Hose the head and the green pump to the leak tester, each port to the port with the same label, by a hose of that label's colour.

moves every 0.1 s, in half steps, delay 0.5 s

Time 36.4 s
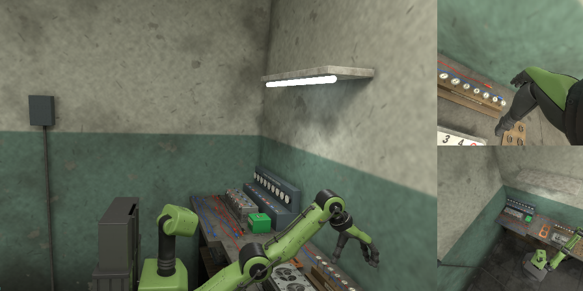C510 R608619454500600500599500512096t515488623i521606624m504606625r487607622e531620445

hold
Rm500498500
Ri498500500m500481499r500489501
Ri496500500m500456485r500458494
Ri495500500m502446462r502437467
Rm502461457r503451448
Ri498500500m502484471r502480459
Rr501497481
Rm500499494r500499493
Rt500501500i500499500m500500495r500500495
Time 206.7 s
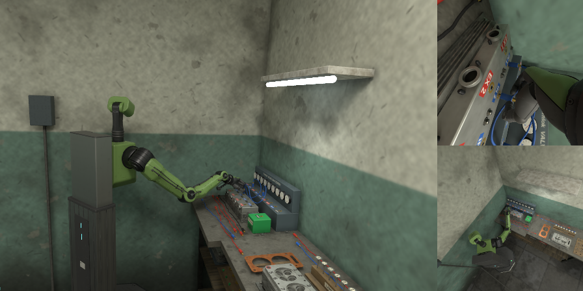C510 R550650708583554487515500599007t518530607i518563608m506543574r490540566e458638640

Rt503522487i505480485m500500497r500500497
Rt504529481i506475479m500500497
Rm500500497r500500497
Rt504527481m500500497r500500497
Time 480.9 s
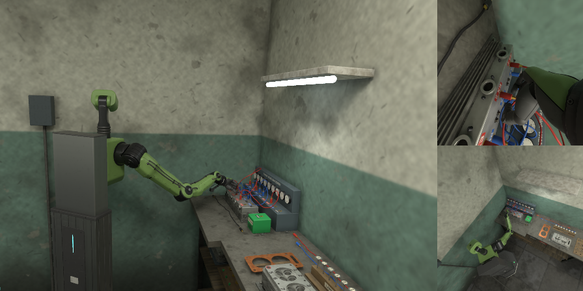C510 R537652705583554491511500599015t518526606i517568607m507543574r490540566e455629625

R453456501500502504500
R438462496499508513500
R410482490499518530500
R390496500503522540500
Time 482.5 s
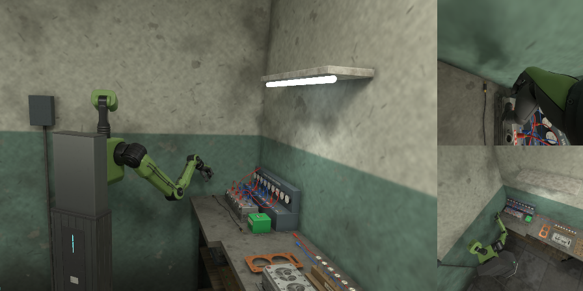C510 R487639721547588498529487595014t518526606i517568607m507543574r490540567e439635639

R500502500
R500504500
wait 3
B500500499
B500500495
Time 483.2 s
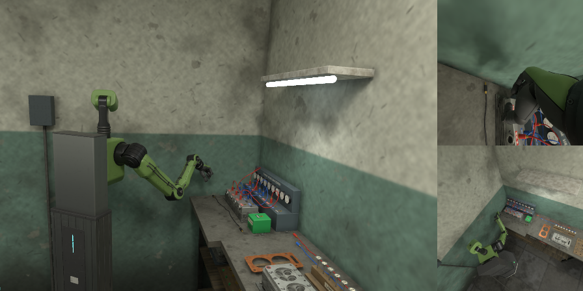C510 R487639721547588498529487595014t518526606i517568608m507543574r490540567e439635639

B500500489
B500500482
B500500475
R502498499 B500500469
B500500463
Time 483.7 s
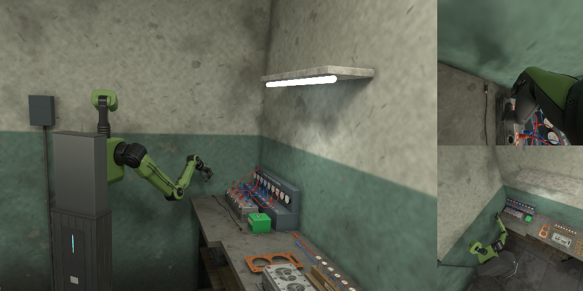C510 R488640721547588498529487595014t518526606i517568608m507543574r490540567e439635639

R501500497 B500500458
B500500452
B500500447
B500500442
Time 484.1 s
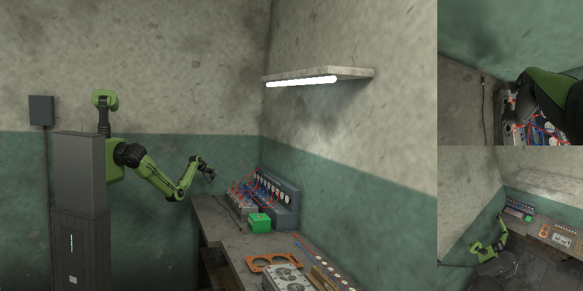C510 R496640712546588495535487593014t518526606i517568608m507543574r490540567e442635633

B500500437
B500500432
B500500428
R501498497 B500500424
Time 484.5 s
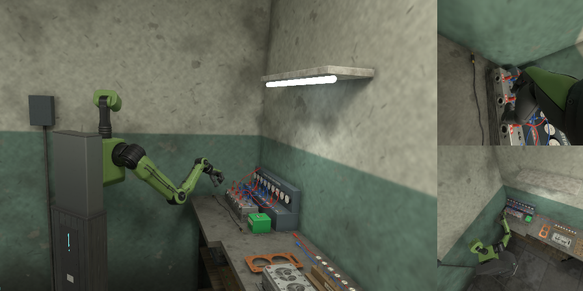C510 R510640691545588489547487587014t518526606i517568608m507543574r490540567e446635620

B500500421
B500500418
R500500500500500500500 B500500415
B500500413
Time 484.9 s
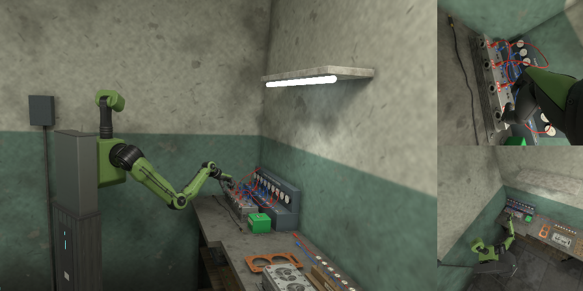C510 R525640659542588480563487577014t518526606i517568608m507543574r490540567e449635601

B500500411
B500500410
B500500409
B500500409
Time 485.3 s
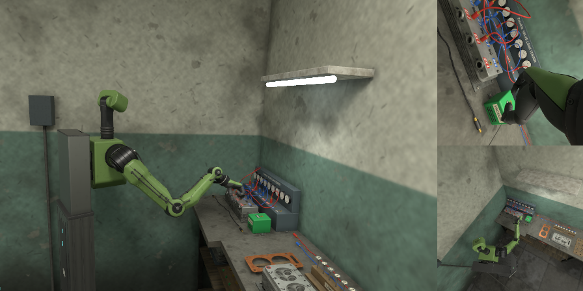C510 R535640616537588471579487560014t518526606i517568608m507543574r490540567e448635578

B500500409
B500500409
B500500410
B500500412
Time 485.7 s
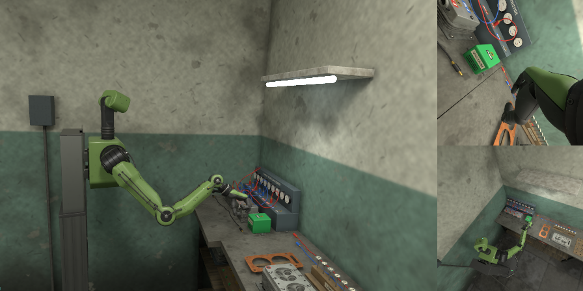C510 R534640569528588463591487538014t518526606i517568607m507543574r490540567e440635554

B500500414
B500500416
B500500419
B500500423
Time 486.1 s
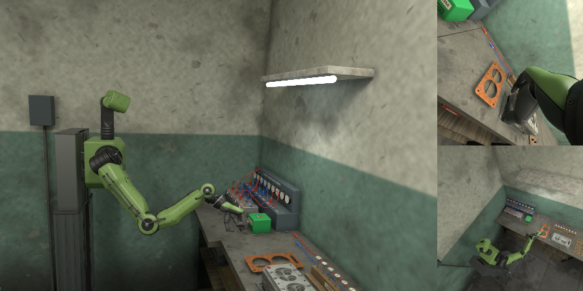C510 R521640522518588457598487514014t518526606i517568608m507543574r490540567e426635532

B500500427
B500500431
B500500434
B500500439
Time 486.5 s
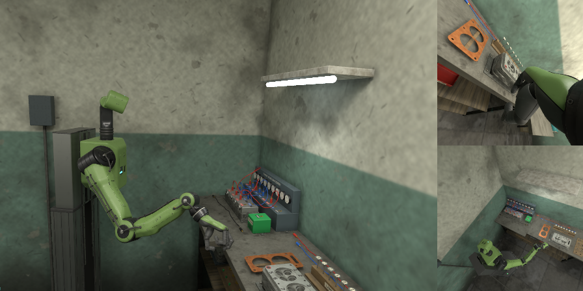C510 R498640483507588454599487490014t518526606i517568608m507543574r490540567e409635515

B500500444
R501500502 B500500450
B500500456
B500500462
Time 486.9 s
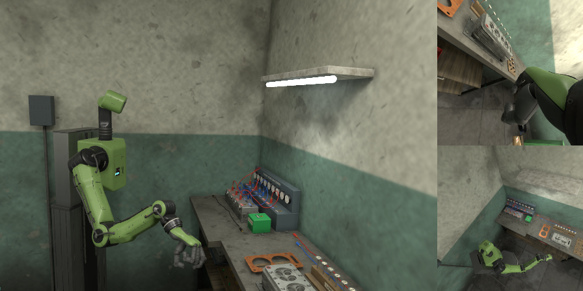C510 R473640456497588453595487470014t518526606i517568608m507543574r490540567e391635505

B500500467
B500500473
R501498502 B500500479
B500500486
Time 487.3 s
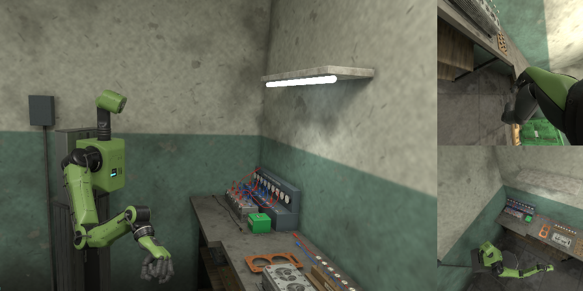C510 R451640439491588454589487457014t518526606i517568608m507543574r490540567e377635500

R503498501500500500500 B500500492
B503500498
B510500500
B521500501
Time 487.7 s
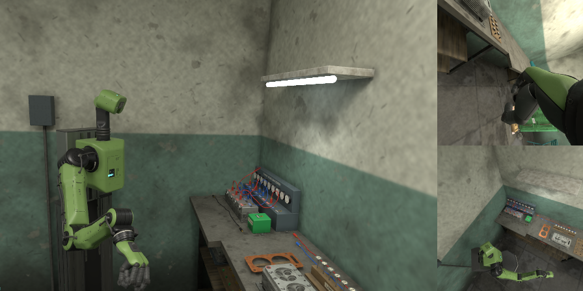C510 R438640432487588455585487450014t518526606i517568608m507543574r490540567e370635498

B533500500
B544500500
B553500500
B560500500
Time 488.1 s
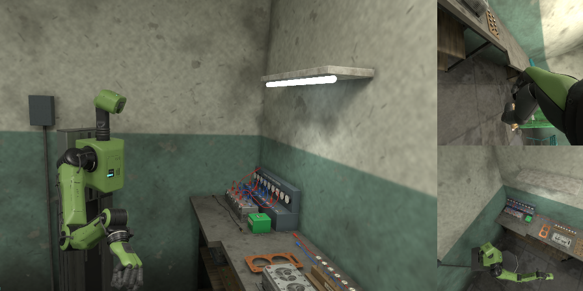C510 R437639430487588455585487449014t518526606i517568607m507543574r490540567e370635497

B565500499
R502502499 B569500499
B571500499
B571500500
